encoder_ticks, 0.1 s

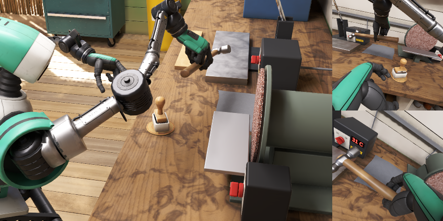R joints 129 11 -80 52 60 -105 83, 704 -106 151, 9 8 -99, 66 -75 0, 9, tips 15 41 122, 23 69 125, 5 62 122, -10 43 56, -22 41 51. L joints 116 65 -77 133 94 -40 70, 444 -3 104, -18 -73 -65, -94 33 -12, 61, tips 15 -9 125, 24 -84 126, 6 -85 126, -10 -40 66, -21 -39 59. Torso joints 108. Camera -112 -1108 747, 49 71 -51, 82 -57 1
3516,2169,1137,2645,2726,856,2996,9,15,41,122,23,69,125,5,62,122,-10,43,56,-22,41,51,3370,2785,1171,3559,3121,1594,2843,61,15,-9,125,24,-84,126,6,-85,126,-10,-40,66,-21,-39,59,108

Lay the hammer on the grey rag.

3518,2185,1136,2592,2700,868,2979,0,19,71,106,21,51,119,5,58,120,-10,43,56,-21,41,51,3369,2787,1171,3560,3120,1594,2843,61,15,-8,125,24,-84,126,6,-84,126,-10,-41,65,-21,-39,60,108
